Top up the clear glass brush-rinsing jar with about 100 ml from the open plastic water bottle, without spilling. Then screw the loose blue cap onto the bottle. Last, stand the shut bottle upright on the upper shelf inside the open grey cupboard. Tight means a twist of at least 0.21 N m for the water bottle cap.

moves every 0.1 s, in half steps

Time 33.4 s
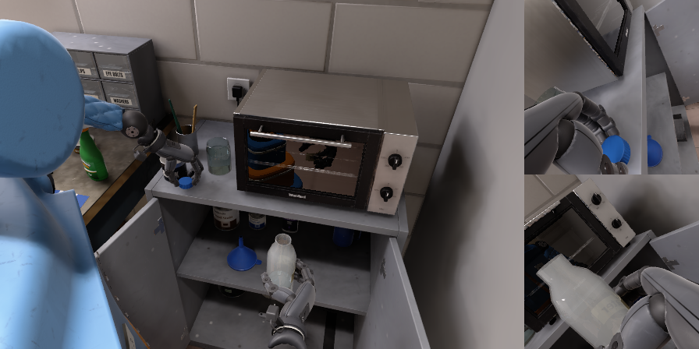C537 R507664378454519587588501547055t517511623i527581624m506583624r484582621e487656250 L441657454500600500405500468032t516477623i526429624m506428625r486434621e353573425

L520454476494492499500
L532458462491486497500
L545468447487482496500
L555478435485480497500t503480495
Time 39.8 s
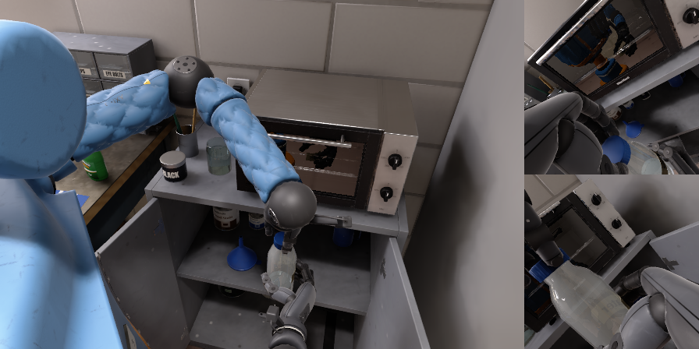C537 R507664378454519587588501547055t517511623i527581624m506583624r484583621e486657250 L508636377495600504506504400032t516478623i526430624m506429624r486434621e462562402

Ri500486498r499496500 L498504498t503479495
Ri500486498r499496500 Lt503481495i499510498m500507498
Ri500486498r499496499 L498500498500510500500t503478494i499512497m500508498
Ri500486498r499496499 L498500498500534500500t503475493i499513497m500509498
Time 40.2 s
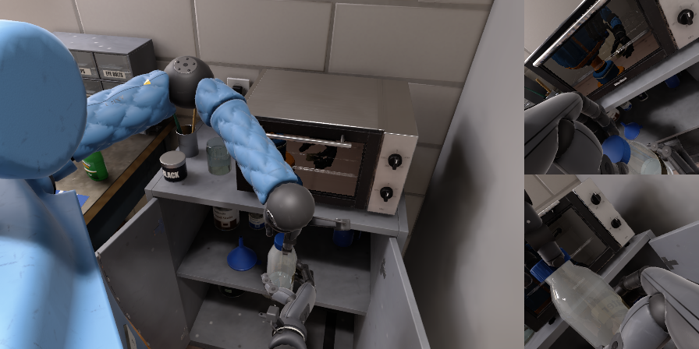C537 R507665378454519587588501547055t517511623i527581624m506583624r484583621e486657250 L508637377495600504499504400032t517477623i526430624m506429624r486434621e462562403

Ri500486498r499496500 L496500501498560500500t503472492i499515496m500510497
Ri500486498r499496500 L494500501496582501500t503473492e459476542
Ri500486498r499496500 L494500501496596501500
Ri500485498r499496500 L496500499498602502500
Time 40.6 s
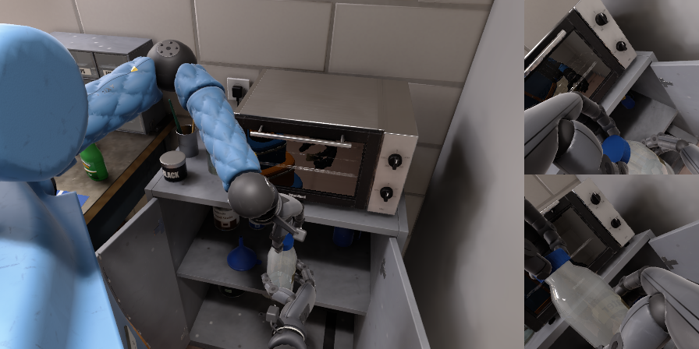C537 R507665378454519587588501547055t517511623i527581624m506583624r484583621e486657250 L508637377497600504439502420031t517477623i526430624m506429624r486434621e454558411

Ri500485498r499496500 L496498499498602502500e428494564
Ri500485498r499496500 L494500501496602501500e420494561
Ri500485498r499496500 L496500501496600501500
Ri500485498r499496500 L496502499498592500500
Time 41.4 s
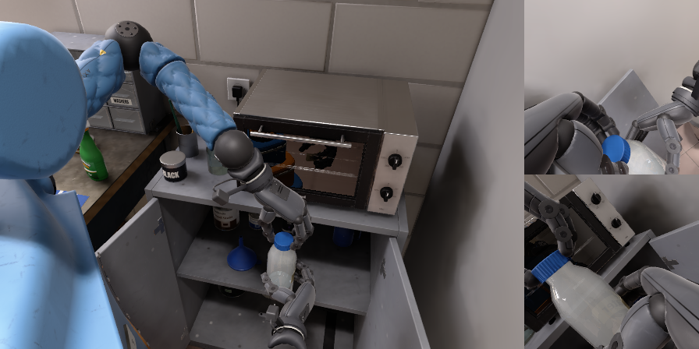C537 R507665378454519587588501547055t517511623i527581624m506583624r484583621e486657250 L507637377500600503405499531031t517477623i526430624m506429624r486434621e430554427

Ri500486499r499496500 L498500500498540500500
Ri500486499r499496500 L500500500500540500500
Ri500485498r499496500 L500500500500540500500e499536514
Ri500485498r499496500 L500500498498542500500e489572530
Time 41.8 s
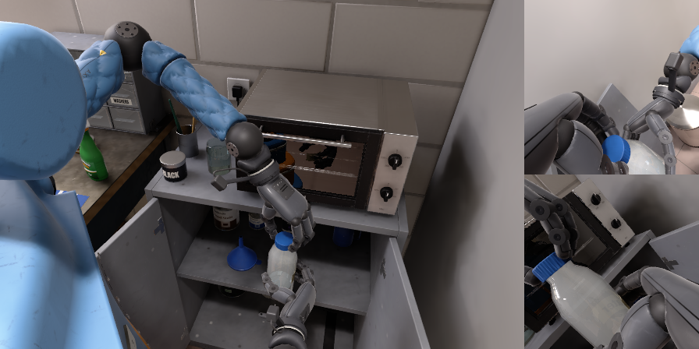C537 R507665378454519587588501547055t517511623i527582625m506583624r484583621e486657250 L508637377500600502418499558031t517477623i526430624m506429624r486434621e430554427

Ri500485498r499496500 L498500500498544500500e493586528
Ri500485498r499496500 L498500500498546500500e501582516
Ri500485498r499496500 L498500498498550500500e510578508
Ri500485498r499496500 L498500498498564500500e524588498
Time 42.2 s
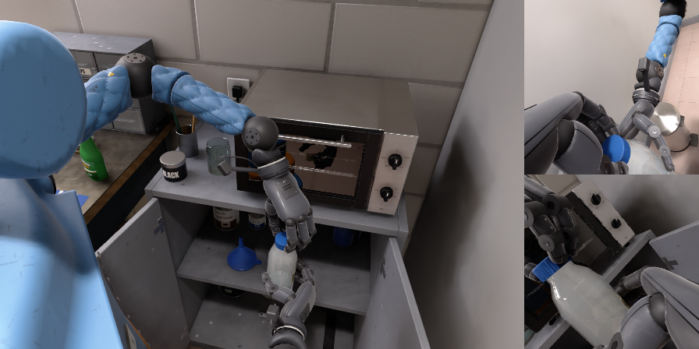C537 R507665378454519587588501547055t517511623i527582624m506583624r484583621e486657250 L508637377500600501445500584031t517477623i526430624m506429624r486434621e429571432

Ri500485498r499496500 L498500500498578502500e540584485
Ri500485498r499496500 L500500500498588502500
Ri500485498r499496499 L500500498496596501500
Ri500485498r499496499 L500500498496602501500e587514442
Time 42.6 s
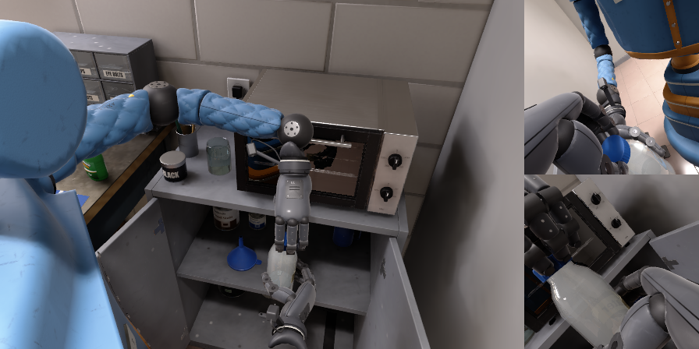C537 R507665378454519587588501547055t517511623i527582624m506583624r484582621e486657250 L508637378499600498511502599031t517477623i526430624m506429624r486434621e441584426

Ri500485498r499496499 L499500496498604502500
Ri500485498r499496500 L499498496498602502500e584492426
Ri500485498r499496500 L500500498498602500500
Ri500486498r499496500 L500498498498602500500e564490426
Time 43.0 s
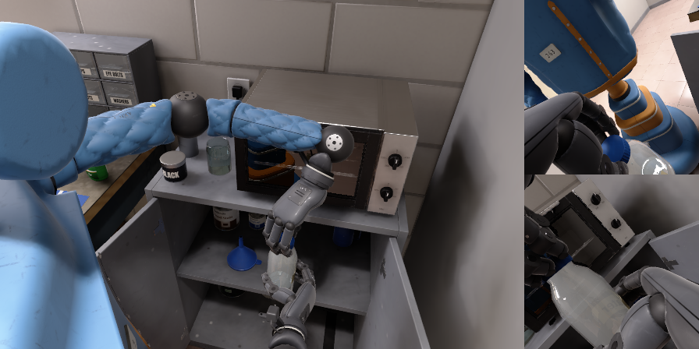C537 R507665378454519587588501547055t517511623i527581624m506583624r484583621e486657250 L508637378497600498578504563031t517477623i526430624m506429624r486434621e458583411

Ri500485498r499496500 L499498496498602502500e556476427
Ri500486498r499496500 L499498496498602502500e545470435
Ri500486498r499496500 L498498498498602500500e530464452
Ri500486499r499496500 L498498498498590500500e518466466
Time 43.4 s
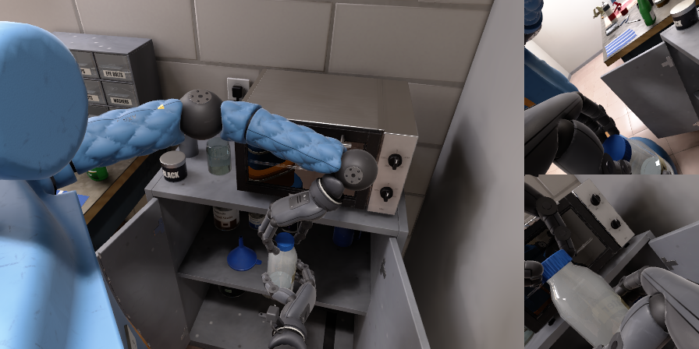C537 R507665377454519587589501546055t518511624i527581624m506583624r484582621e486657250 L508637377494600499599505491031t521477623i526429624m506430624r486434621e467576399

Rt501528495i500486499r499496500 L498498498500572500500t498473492i499516496
Ri500486499r499496500 L498498498500544500500
Ri500485499r499496500 L498500498500518500500t494473492
Ri500486499m500493500r499496500
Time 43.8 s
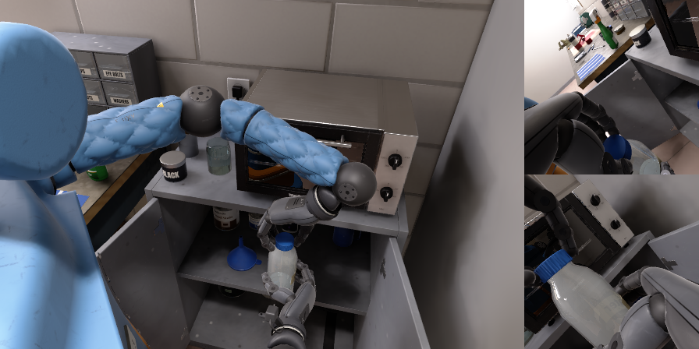C537 R507665378455519587589501546054t517511624i527581625m506582624r484582621e485657251 L508637377494600501594506466031t523477623i526429624m506430624r486434621e468574396

Ri500486499r499496500
Ri500486498r499496500 Lt496477493i499515496m500507498
Ri500486498r499496500 Lt497489498i500507499m500503499
Ri500486498r499496500 Lt500501500i500499500m500499500
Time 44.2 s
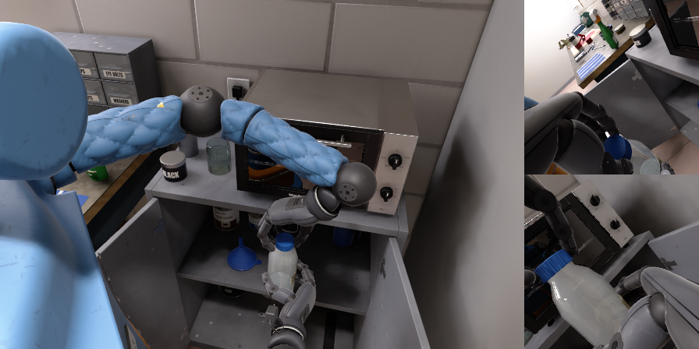C537 R507665378455519587589501546054t517511624i527581625m506582625r484582621e484657251 L508637377494600501594506466032t523477624i526428625m506430624r486434621e468574396

Ri500487498r499496500 Lr500499500
Ri500487498r499496500 Lt499501500i500498500m500498500r500498500
Ri500487499r499496499 Lt499502500i500498500m500498500r500497500
Ri500487499r499496499 Lt499504500i500496500m500496500r500495500
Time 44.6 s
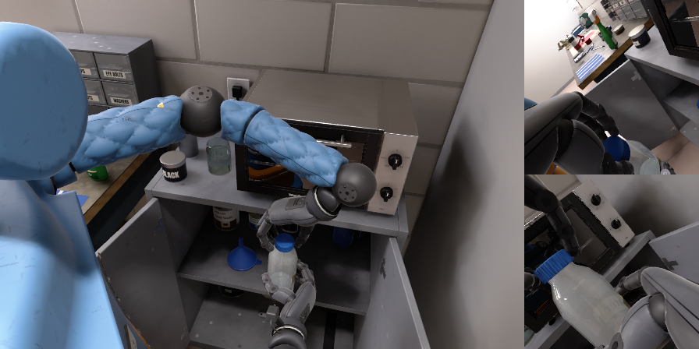C537 R507664378454519587588501547054t516512623i527581625m506582625r484583621e486657250 L508637377494600501593506465037t523480624i526426625m506427624r486432621e468574396

Ri500487499r499496500 Lt497508500i501494500m500493500r499488500
Ri500486498r499496500 Lt495507500i500496500
Ri500486498r499496500 Lt495504500m500497500
Rt503527495i500486498r499496500 Lt497500500r500499500
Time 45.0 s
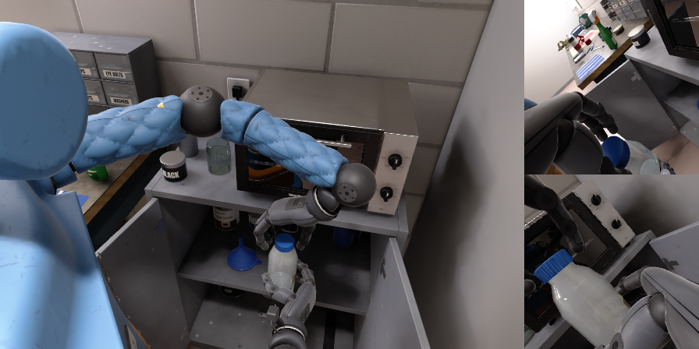C537 R507664378454519587588501547054t516512623i527581625m506582625r484583621e486657250 L508637377494600501593506465049t518486624i526422625m506421624r485421621e468574396

Ri500487498r499496500 L498494498500490498500t498503500i500495500m500496500r500496500
Ri500487498r499496500 L496492501499476496500
Ri500486498r499496500 L496490503501454494500e490498514
Ri500486498r499496500 L496488503503430491500e486498523
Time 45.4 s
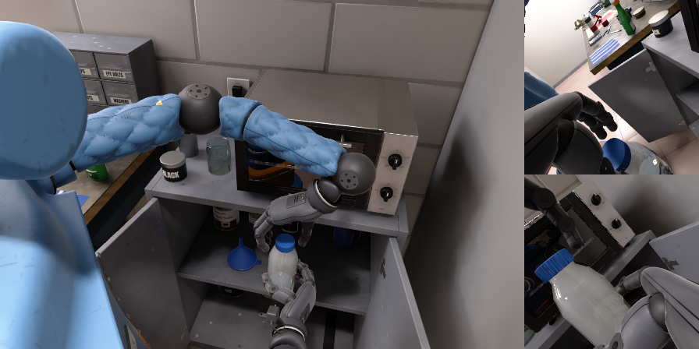C537 R507664378454519587588501547053t516512623i527581625m506582625r484583621e486657250 L508636378498600500600502491055t517489624i527417625m506417624r484417621e467573398

Ri500486498r499496500 L496486501501416494500e479504532
Ri500486498r499496499 L496486501499410496500e476508539
Ri500486498r499496499 L496486501500408498500e471504544
Ri500486498r499496500 L496490499500406500500e462500549
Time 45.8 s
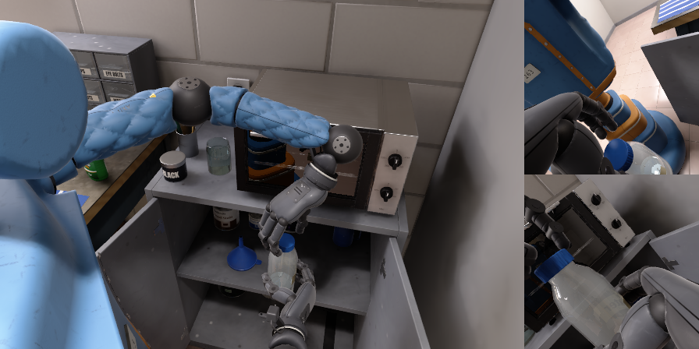C537 R507664378454519587588501547053t516512623i527581624m506582625r484583621e486657250 L508634378500600500582500557056t517489624i527417625m506417624r484417621e461574407

Ri500486498r499496500 L498494498500406500500e455498553
Ri500486498r499496500 L498496498500406500500
Ri500486498r499496500 L498498498500406500500
Ri500486498r499496500 L496498501500406500500e433492555
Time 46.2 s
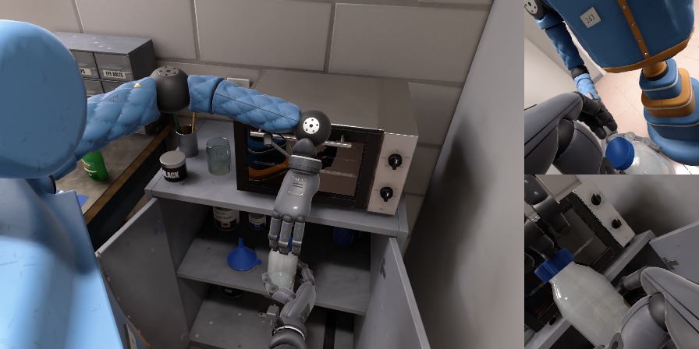C537 R507665378454519587588501547053t516512623i527581624m506582625r484583621e486657250 L508633378499600501522499597056t517489624i527417625m506417624r484417621e449573420

Ri500486498r499496500 L496498501500406498500
Rt503527495i500486498r499496500 L498498498500406498500e430470541
Ri500486499m499493498r499496500 L497498496500410498500
Ri500486499r499496500 L497498496500416500500
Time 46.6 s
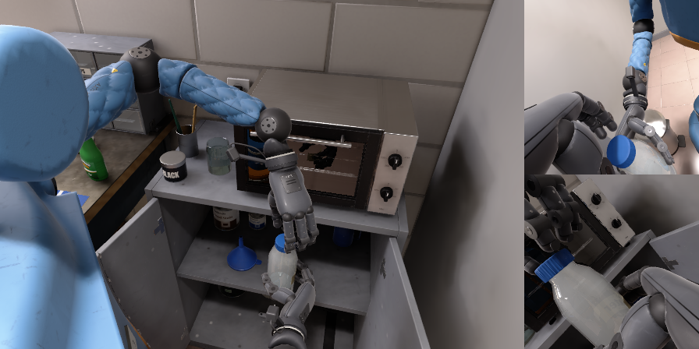C537 R507665378454519587588501547054t517512623i527581625m506583625r484583621e486658250 L508634378500600501454499589056t517489624i527417625m506417624r484417621e433567429

Ri500486498r499496499 L499496496498424500500e473440499
Ri500486498r499496499 L500496498498436500500
Ri500486498r499496500 L500496498498444500500
Ri500486499r499496500 L499500496496448503500e513416459
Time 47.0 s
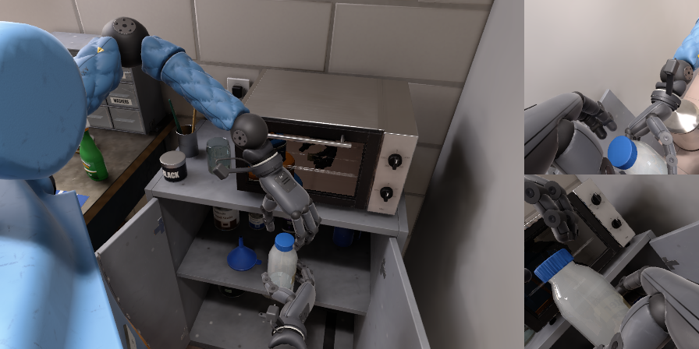C537 R507665378454519587588501547053t517512623i527581625m506583625r484583621e486657250 L508634378499600499418500557056t517489624i527417625m506417624r484417621e429552427

Ri500486499r499496500 L497498496494458503500
Ri500486498r499496500 L498496498492468501500
Ri500486498r499496500 L498498498490472502500
Ri500486498r499496500 L498498498491474504500e512476476
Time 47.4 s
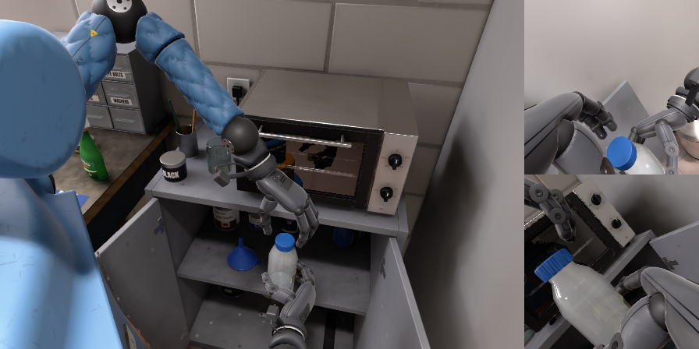C537 R507664378454519587588501547053t517512623i527581625m506583625r484583621e486657250 L508633378498600492406501534056t517489624i527417625m506417624r484417621e433537417

Ri500486498r499496500 L500498498492474503500e502500498
Ri500486498r499496500 L498500498492474503500
Ri500486498r499496500 L497502496484466503500e476554549
Ri500486499r499496500 L496504499472446501500e452614586
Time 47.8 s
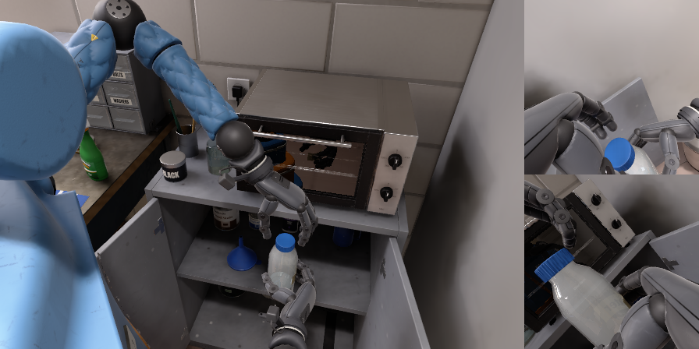C537 R507664377454519587588501547053t517512623i527581624m506583625r484583621e486657250 L508634377499598481401501510056t517489624i527417625m506417624r484417621e430541421

Ri500486499r499496500 L495508505464430500500e442640586
Ri500486499r499496500 L496512509460426495500e451626557
Ri500486498r499496500e500500502 L496516503464432490500t500497500i500503500m500503500r500503500e464602535
Ri500486498r499496500 L498510498472448491500t500492500i500504500m500502500
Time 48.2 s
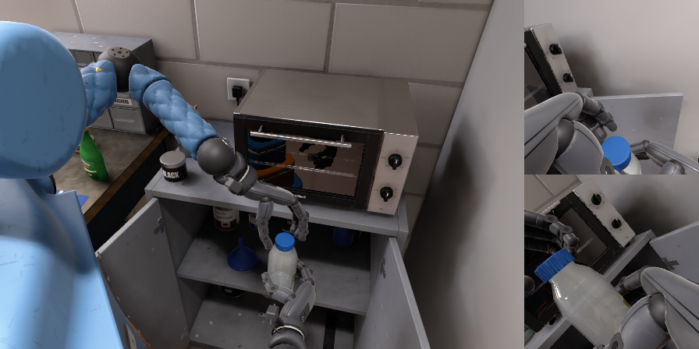C537 R507664378454519587588501547053t517512623i527581625m506583625r484583621e486657250 L508637378519589459409500458053t517488624i527418625m506418624r484418621e419569435

Ri500486498r499496500 L498506498482466493500t500497500i500502500r500502500
Ri500486498r499496500 L497502496491482496500t500495500i500505500m500505500r500505500
Ri500486498r499496500 Lt500496500i500505500r500505500
Ri500486498r499496500 Lm500505500r500505500
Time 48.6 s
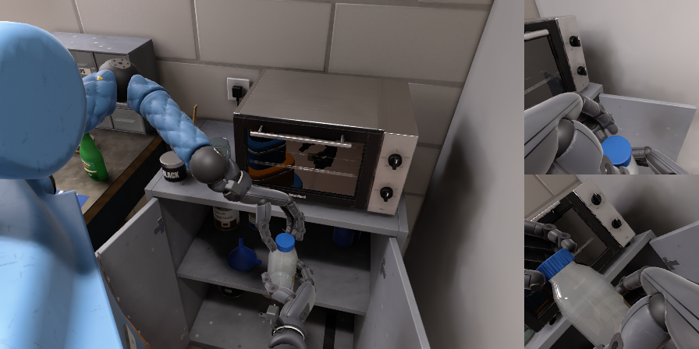C537 R507664378454519587588501547053t517512623i527581625m506583625r484583621e486657250 L508638378527586456415500448042t517482624i526424625m506423624r485423621e418575436

Ri500486499m499492499r499496500 Lt500496500i500505500m500505500r501506500
Ri500486499m499492499r499496500 Lt500496500i500505500m500505500r500506500
Ri500486499m499492499r499496499 L500498498t500496500i500505500m500505500r501506500
Ri500486498r499496499 Lt500501500i500499500m500505500r501506500
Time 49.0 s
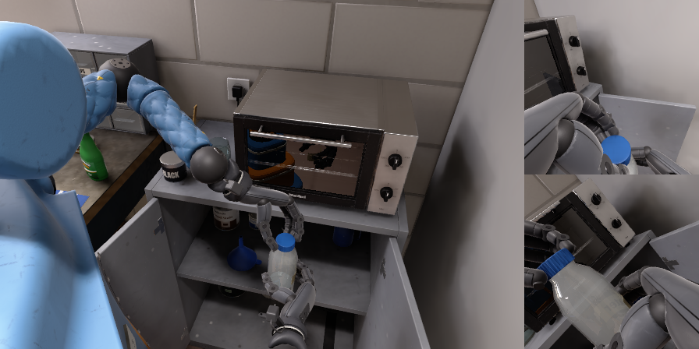C537 R507665378454519587588501547053t517512623i527581625m506583625r484583621e486657250 L508638378526586456415500448035t517480624i526428625m506429625r485430621e418575436

Ri500486498r499496500 Li500499500m500505500r501506500
Ri500486498r499496500 Lt501492498i500504499m500501499r500503500
Ri500486498r499496500 Lt502480496i499510498m500502499
Ri500486498r499496500 Lt501479495i499511498m500503498
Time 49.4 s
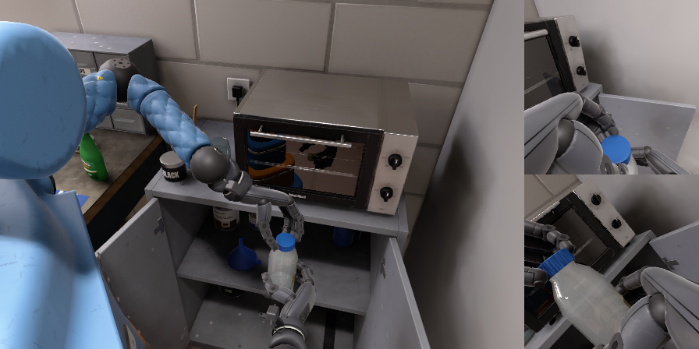C537 R507665378454519587588501547053t517512623i527581625m506583625r484583621e486657250 L508638378526586456415500448033t517478623i526428624m506429624r486434621e418575436

Ri500486498r499496500 Li499511498m500505499
Ri500486498r499496500 Lt502481495i499512497m500506498
Ri500486498r499496500
Ri500486499m499492499r499496500 Lt502481495i499513497m500507498
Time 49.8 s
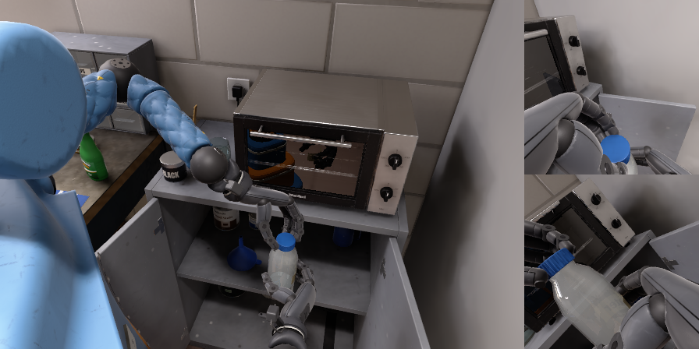C537 R507665378454519587588501547053t517512623i527581624m506583625r484583621e486657250 L508638378526586456415500448032t516477623i526428624m506429624r486434621e418575436

Ri500486499m499492499r499496500 Lt502480495
Ri500486498r499496500
Ri500485498r499496500 Lt503479494i499513497
Ri500485498r499496500 Lt503478494
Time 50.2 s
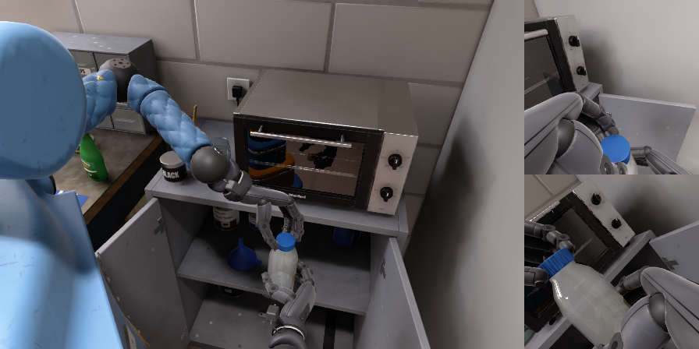C537 R507665378454519587588501547053t517512623i527581625m506583625r484583621e486657250 L508638378526586456415500448032t516477623i526428624m506429624r486434621e418575436

Ri501486498r499496500 L499498496i499514497m500507498
Ri501486498r499496500 Lt503477494
Ri501486498r499496500
Ri501486498r499496499 Li499515497m500508498
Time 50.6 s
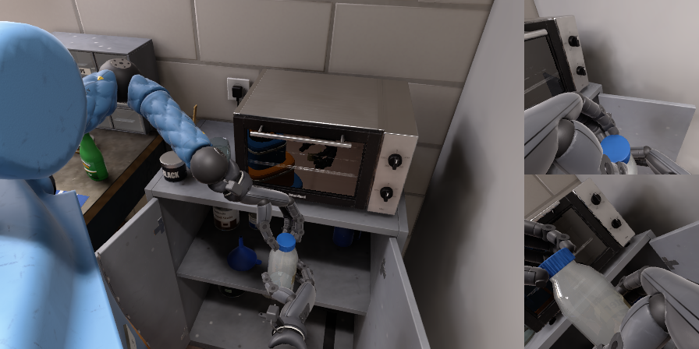C537 R507665378454519587588501547053t517512623i527581624m506583625r484583621e486657250 L508638378526586456415500448032t517477623i526428625m506429624r486434621e418575436

Ri501486498r499496499 Lt503476493i499515496
Rt501514499i500493500m500496500r499498500 Lt503475493i499516496
Rt500501500i500500501m500500501r500500501
Rt500499500i500501500m500501500r500501500 Lt503474492
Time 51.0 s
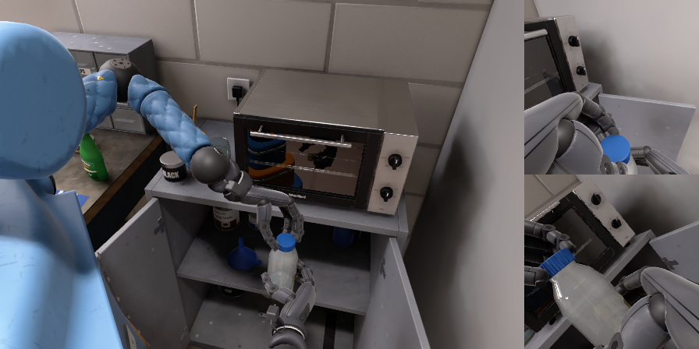C537 R507664378454519587588501547056t517510624i527583625m506584626r484584621e486657250 L508638378526586456415500448032t516477623i526428625m506429624r486434621e418575436

Rt500499500i500501500m500501500r500502500 Lt503473492i499516496
Rt500499500i500502500m500502500r500502500 Li499517496
Rt500498500i500502500m500503500r500503500
Rt500491500i501508500m500508499r499508500
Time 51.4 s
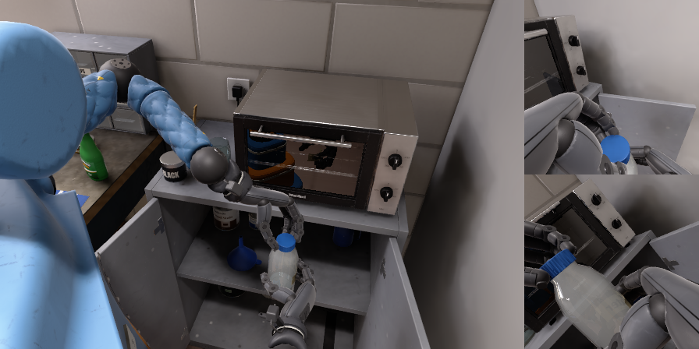C537 R507664378454519587588501547061t517508623i527585625m506586626r484587621e486657250 L508638378526586456415500448032t516477623i526428625m506429625r486434621e418575436

Rt500490500i501510500m500509499r499510500 Lt504473492m500509497
Rt500493500i501507500m500505499r499507500
Ri500502500r500501500
R501496494t500496500i500504500m500504500r500503500
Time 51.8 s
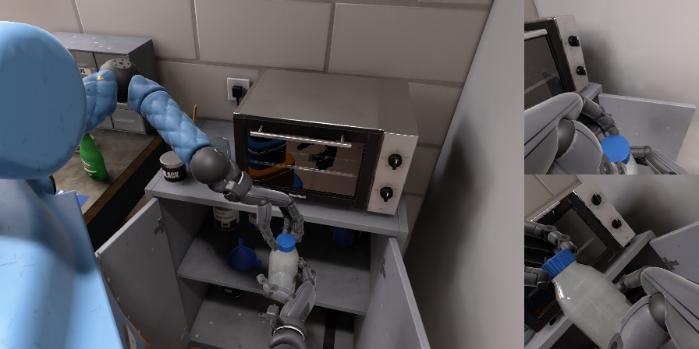C537 R507664378454519587588501547077t517500624i528593625m506593624r483594621e486657250 L508638378526586456415500448032t515477623i526428625m506429625r486434621e418575436

R506494487t500494500i501506500m500507500r500505500
R512492474 L498498500
R519490460t500497500 L495500505500498500500
R524488451 L490504514500494500500
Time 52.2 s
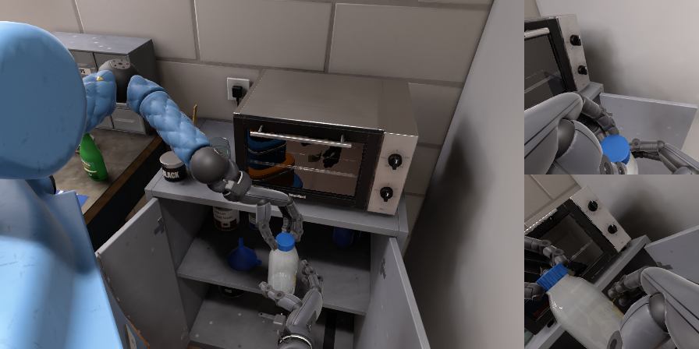C537 R510663371454519587588501547089t517494624i528600625m506600625r483599621e488656245 L507638379527586457415500447032t515477623i526428625m506429625r486434621e417575436

R527486446 L486512523500492500500t506473492
R530482442 L483528531500494498500
R533480437 L484546535500496498500
R533480435 L488562537500496498500e480532504
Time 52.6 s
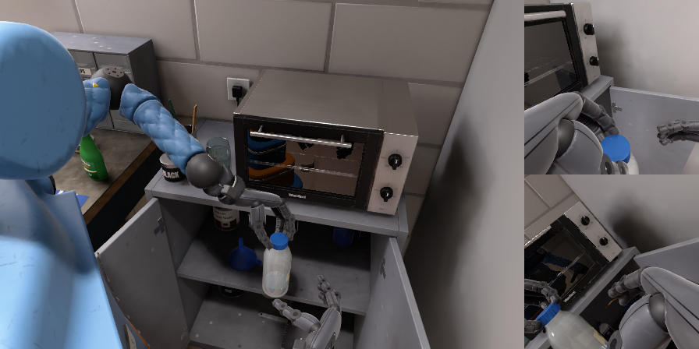C537 R518660358454519587588501547090t517494624i528600625m506600625r483600621e496651233 L504647386530585457418500443032t517477623i526428625m506429624r486434621e411580437

R531480436 L492578536e490538500
R527482446 L494586534502496498500e493550497
R518488462 L492586534502492498500
R508492478 L492582534500484498500
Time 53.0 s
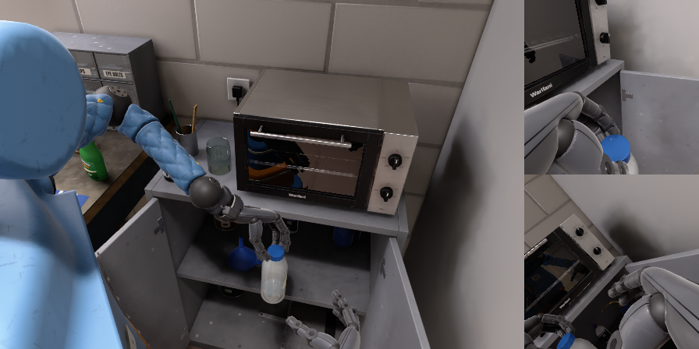C537 R523657348454519587588501547090t517494624i528600625m506600625r483600621e503643221 L503666395533585459420501439032t517477623i526428625m506429624r486434621e409591437

R503494491 L490580534500476498500
L490578532502472498500t503474492i499518495e501558486
L490578532502468500500e507556482
L492576532500464500500e509558480
